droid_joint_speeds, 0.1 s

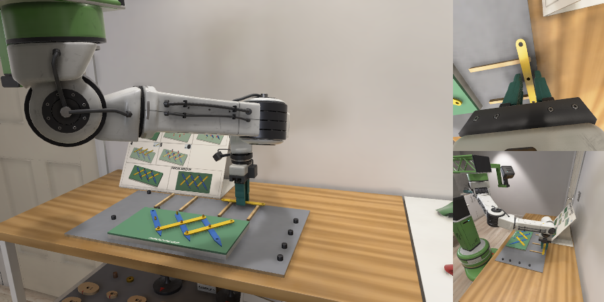R joints 44 81 -101 70 -95 77 -66, 890 -53 28, 0 0 -100, 100 7 0, 27. Torso joints 415. Base. Camera -76 -484 461, 87 43 -25, 44 -90 -4

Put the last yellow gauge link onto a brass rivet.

[0.00, 0.00, 0.00, 0.00, 0.00, 0.00, 0.00, 1.00, 0.000, 0.000, 0.000, 0.00]
